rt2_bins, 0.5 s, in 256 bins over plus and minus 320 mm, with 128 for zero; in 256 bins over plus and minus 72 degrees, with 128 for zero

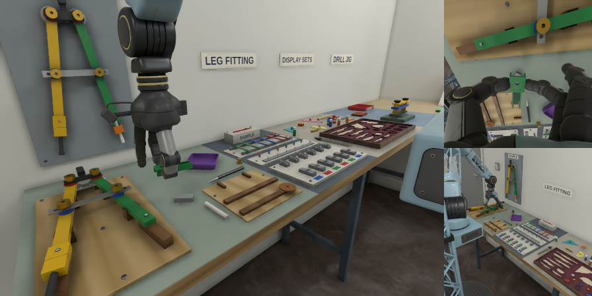R 577 323 86, 0 0 -100, 98 -22 0, 23, tips 0 -26 158, 30 95 176, 0 21 160, -30 95 176. Camera 134 533 297, 71 -62 -33, -67 -74 -4

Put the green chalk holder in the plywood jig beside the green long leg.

0 113 138 128 128 128 57 240 128 128 128 128 128 128 128 128 128 128 128 128
